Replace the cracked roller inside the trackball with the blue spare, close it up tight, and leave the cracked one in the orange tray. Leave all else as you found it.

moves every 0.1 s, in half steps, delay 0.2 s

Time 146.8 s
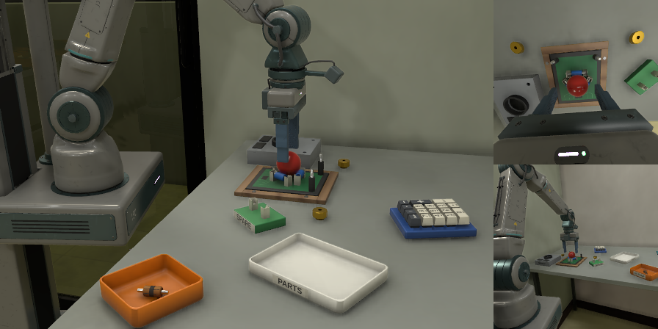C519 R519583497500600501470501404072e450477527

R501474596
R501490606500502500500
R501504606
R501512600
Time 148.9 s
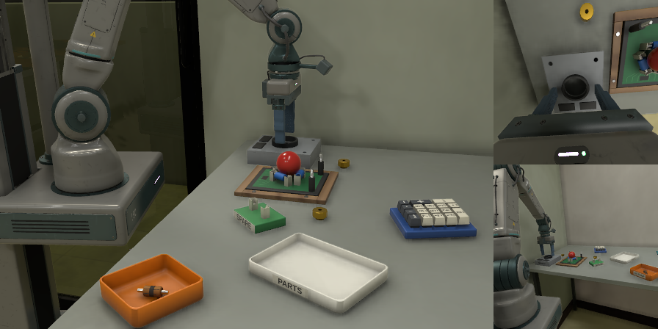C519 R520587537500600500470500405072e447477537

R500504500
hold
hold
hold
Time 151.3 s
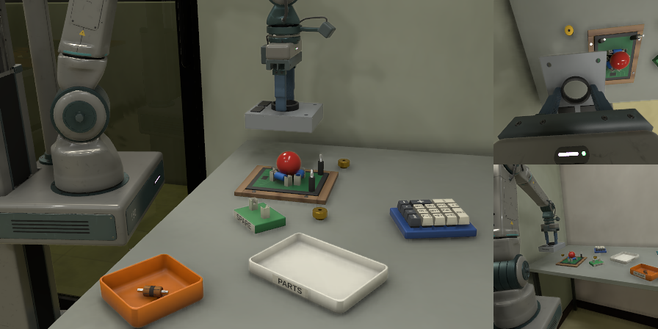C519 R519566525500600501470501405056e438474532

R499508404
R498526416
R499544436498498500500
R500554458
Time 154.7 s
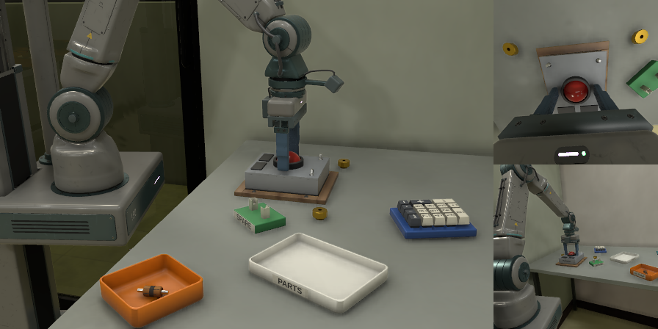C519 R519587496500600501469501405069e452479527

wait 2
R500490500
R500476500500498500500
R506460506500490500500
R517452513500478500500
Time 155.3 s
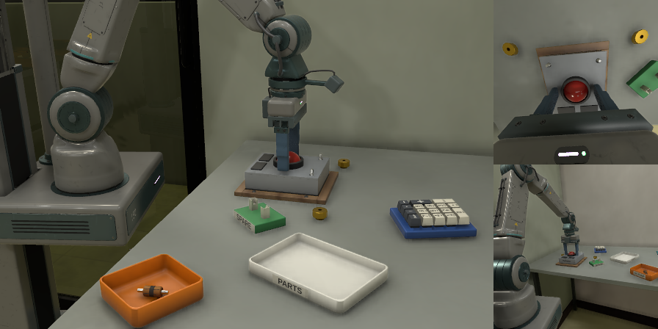C519 R519586496500600500470500405069e452478527

R531454526498460500500
R546460538498442500500
R560478549500426500500
R567496553500416502500
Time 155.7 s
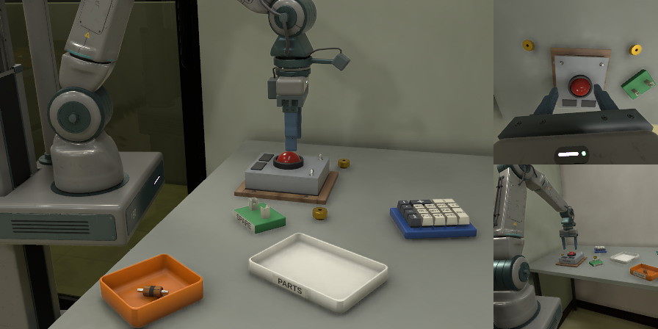C519 R521578498500600500481500402069e449477527

R569512555500412500500
R567522555500412500500
R560536547500418500500
R550548540500426498500
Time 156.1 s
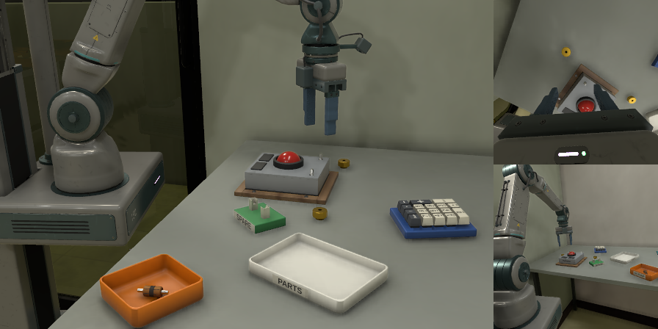C519 R537575510500600500546500411069e458481528

R535548528500442498500
R523540519500460498500
R510528509500478500500
R502514502
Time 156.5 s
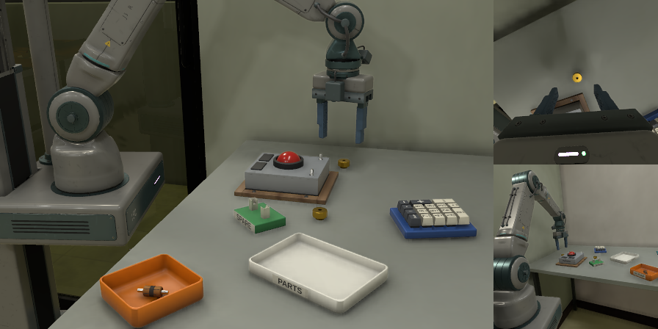C519 R548584519500600500586500448069e468488528

R500504500
hold
hold
hold
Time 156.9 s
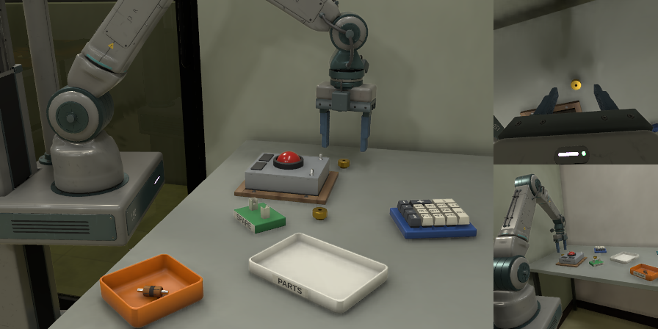C519 R549588520500600500590500457069e471489527

hold
R500506500500500500465
R500514498
R500522496
R498528496
R498528498
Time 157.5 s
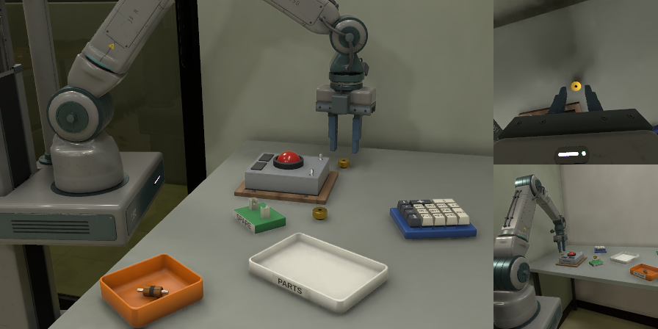C519 R549590520500600500590500457034e471490527

R500524500
R500516500
R500510498
R500504498
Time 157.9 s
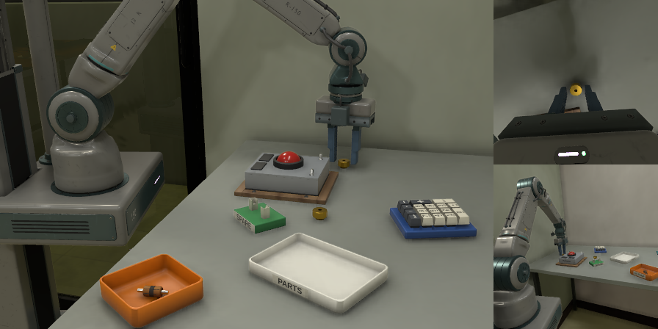C519 R549596520500600500590500457034e473491527

R500502500
hold
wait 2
R500500500500500500491
hold
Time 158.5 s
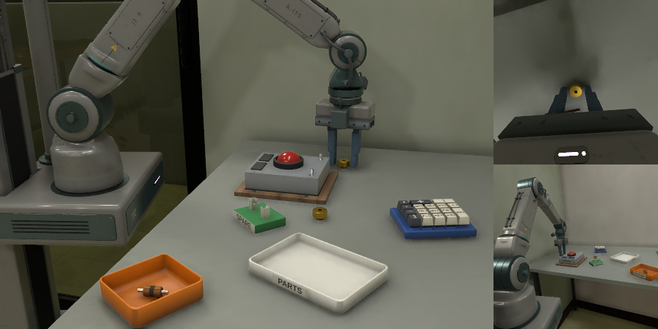C519 R549597519500600500590500457034e474492527

R500500500500500500491
hold
hold
hold
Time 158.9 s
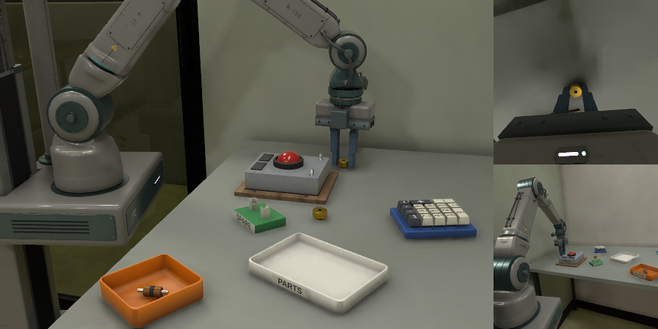C519 R549597519500600500590500457023e474492527

R500494500500498500491
R500482498500496500500
R496466496500486500500
R492452492500468500500
R489446485500446500500
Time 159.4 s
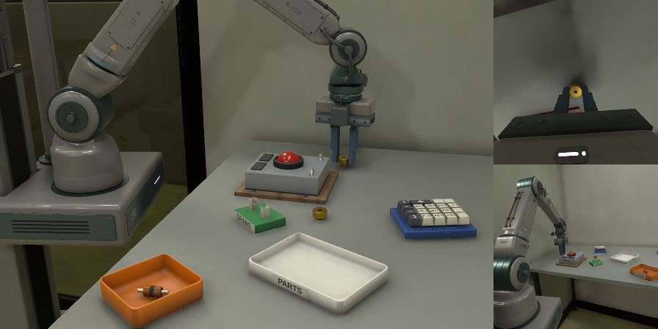C519 R549595519500600500591500458023e473491527

R485450479500424500500
R481456475500410500500
R477460473498404500500
R475466471498400500500
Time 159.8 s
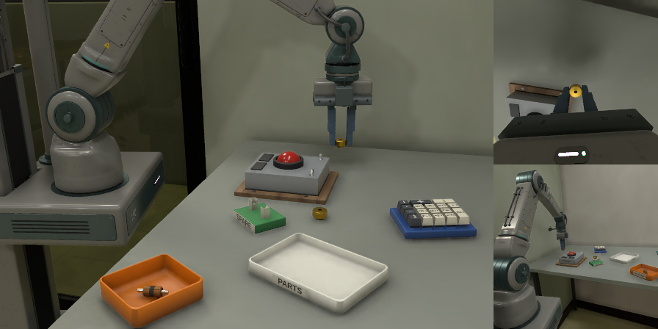C519 R547585516500600500600500496023e467487523

R474470469500400500500
R472480465500402500500
R470488463500406500500e473488483
R474498469500420500500
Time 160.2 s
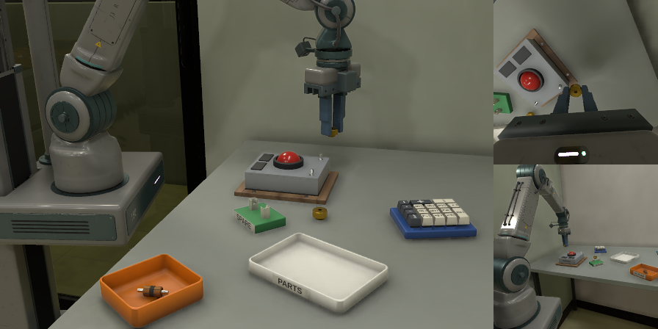C519 R541576509500600500570500572023e460483517

R483506479498444500500
R487512485498462502500e492504464
R494510490500476502500e494506454
R498508492500488500500e497506470
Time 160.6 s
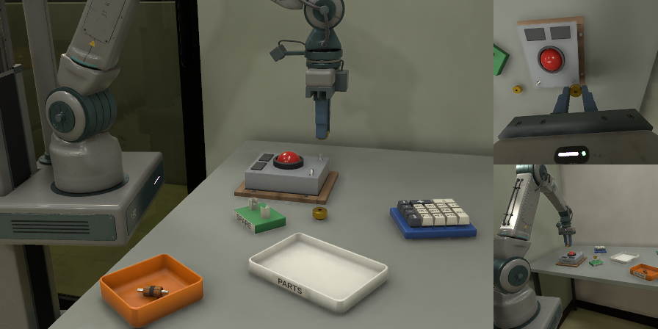C519 R536576504500600500528500596023e455481514

R500506500
hold
hold
hold
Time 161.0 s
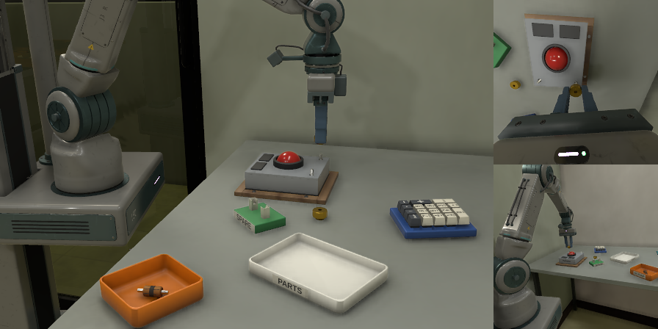C519 R535578503500600499516501599023e455483507

hold
R500504500
R500508500
R500512500
R500516500e503504488
R500520500e505506482
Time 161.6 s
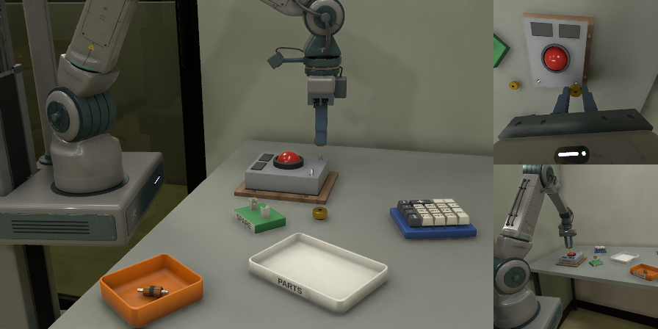C519 R535579503500600500516500599023e455483507

R500520498e505508486
R500516498
R500514500
R498514500
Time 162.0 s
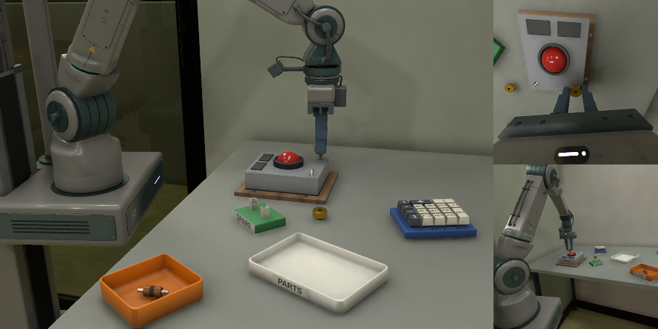C519 R535584502500600500516500599023e456484504

R498512500e503504488
R498506498e501506484
R498508498e501504488
hold
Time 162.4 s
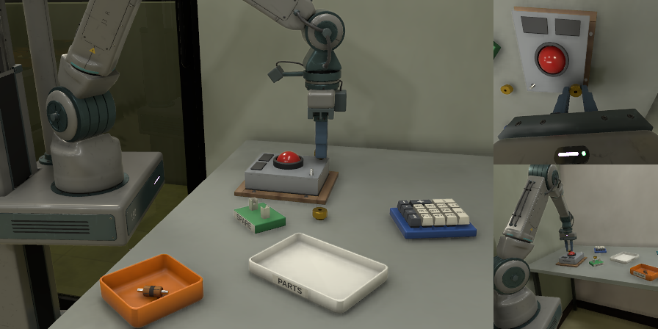C519 R535585503500600500516500599023e457485503

hold
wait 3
R498508498500524500500
R498508498500554500500
R498508498500578500500
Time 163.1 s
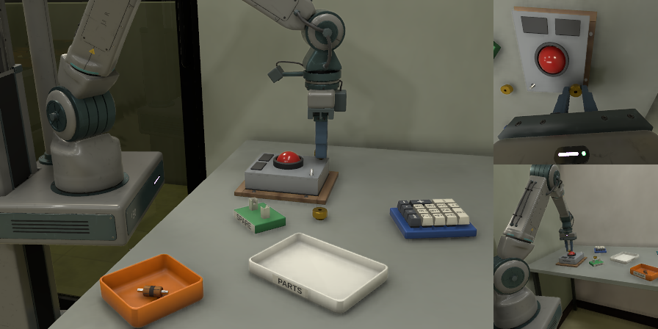C519 R535585503500600500516500599023e457485502

R498508500500596500500
R498508500502604500500
R498508500502606500500
R500508500502606500500
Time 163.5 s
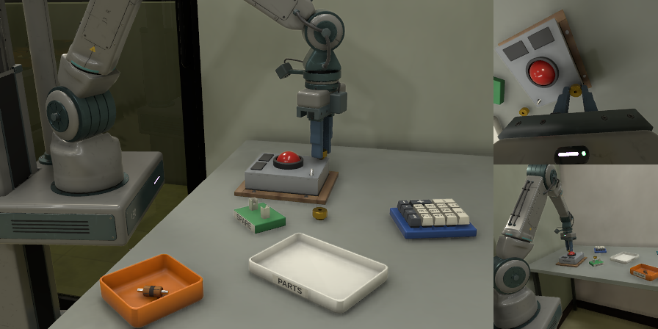C519 R535585502500600500565500576023e458484505

R500508500502606500500
R500508500502606498500
R500508500502604498500
R500508500502604498500
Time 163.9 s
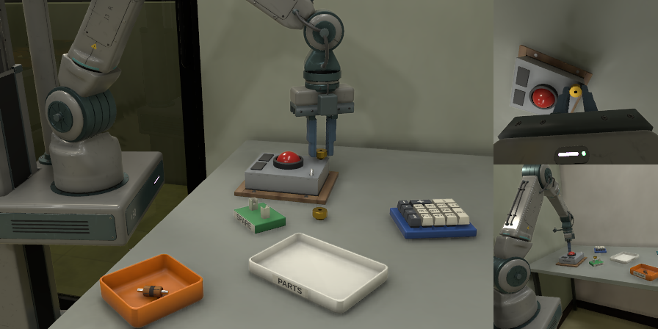C519 R535585502500600500600501508023e459484511

R502508500502606498500
R502508500502606498500
R502508500500606498500
R502508500500606498500
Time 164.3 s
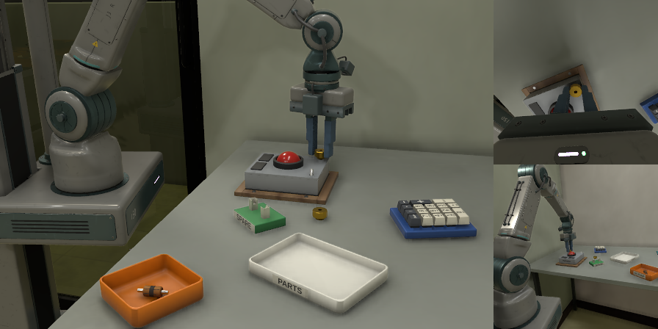C519 R535586502499600500576500435023e459483515

R502508500502606498500
R504508500502606498500
R504508500500606500500
R502508500500606500500
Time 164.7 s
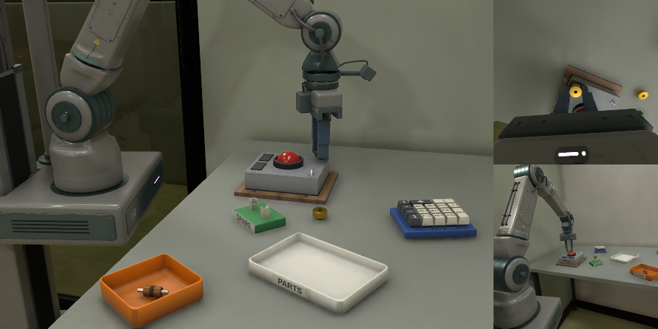C519 R535586502500600500507500400023e460483520

R502508500502606498500
R502508500502606498500
R502508500502604500500
R502508500502604500500
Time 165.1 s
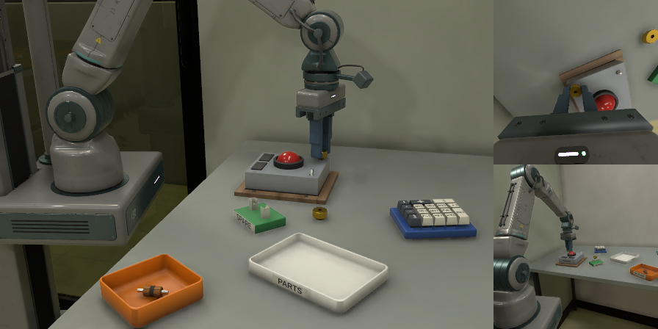C519 R535586503500600500442500419023e461483524

R502508500502606498500
R500508500502606498500
R500508498502606498500
R500508500502606498500
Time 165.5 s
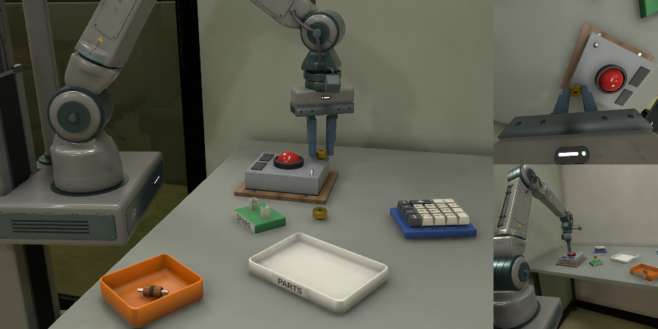C519 R535586503500600500400500493023e463484529

R500508500500602500500
R500508500500588500500
R498508500500568500500
R498508500500538500500
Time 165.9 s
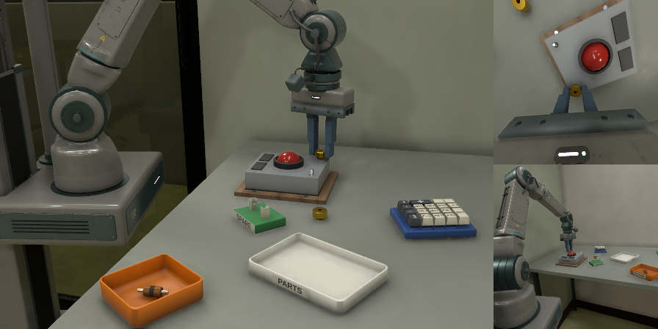C519 R535586502500600500424500565023e464485534

hold
hold
R498508500500500500512
hold
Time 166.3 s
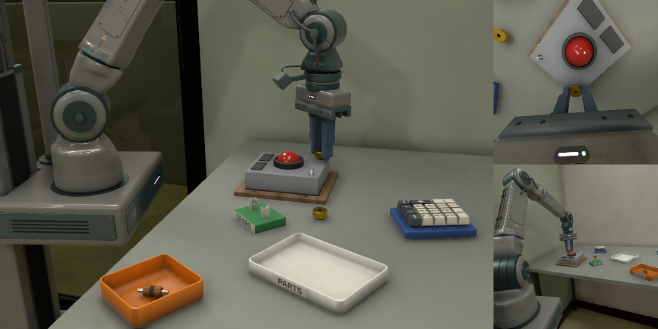C519 R535586502500600500448500586023e465485536

R500502500500496498500
R500498500500476498500
R500498500500450500500
R500500500500424500500
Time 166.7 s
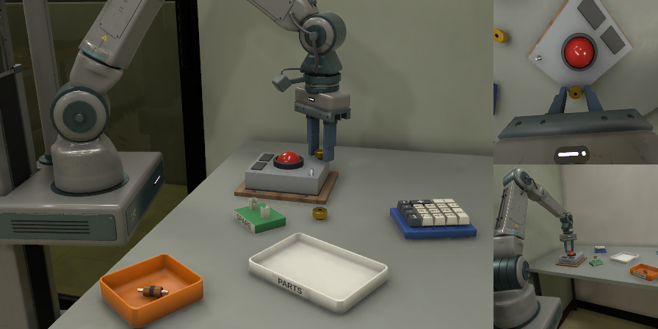C519 R535587502500600500447500585035e465485536

R500500500500404500500
R500498498498396500500
R502498498498396500500
R500500500500396500500
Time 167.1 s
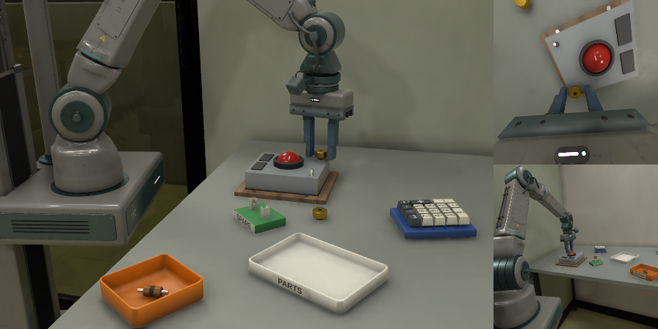C519 R535587503500600500416500555035e464484532

R500500500500396500500
R500498500500396500500
R500498500500396500500
R500500498498396500500
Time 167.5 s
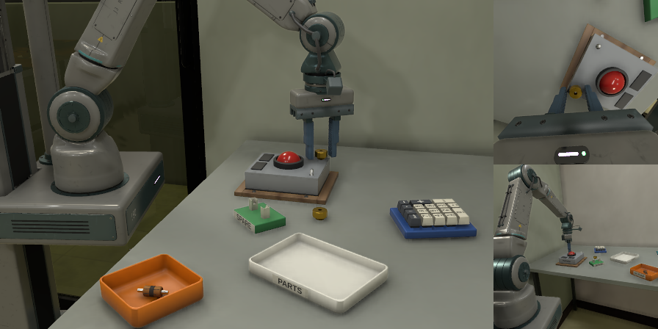C519 R535587502500600500405500469035e462484527

R500500500498396500500
R500500500500396500500
R500500500500398500500
R500500500498396500500
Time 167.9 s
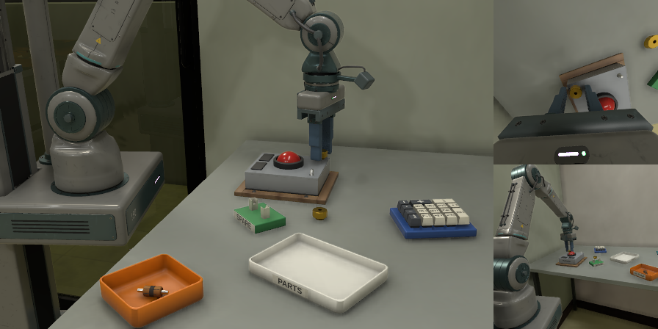C519 R535586502500600500455500411035e461483522

R500500500498396500500
R498500500500396502500
R498500500500396502500
R500500500498396500500
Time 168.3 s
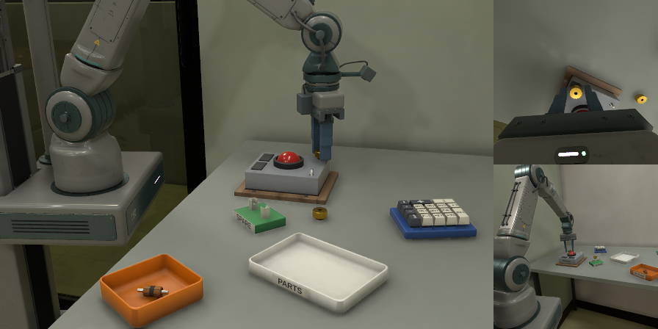C519 R535586502500600500531500405035e460483518

R500498500498396500500
R500498500500396500500
R500500498500396500500
R500500498500396500500
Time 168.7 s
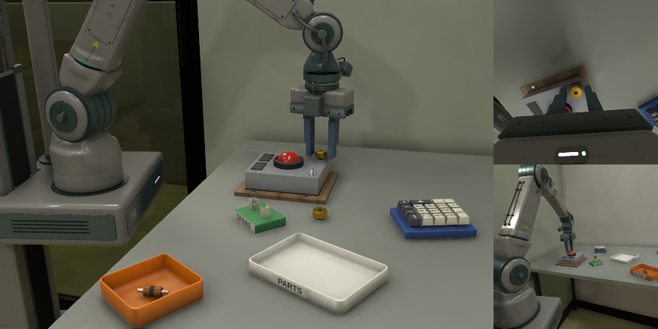C519 R535586503500600500589500455035e459483514

R500500500500396500500
R500500500498396500500
R500500500498396500500
R500500500500396500500
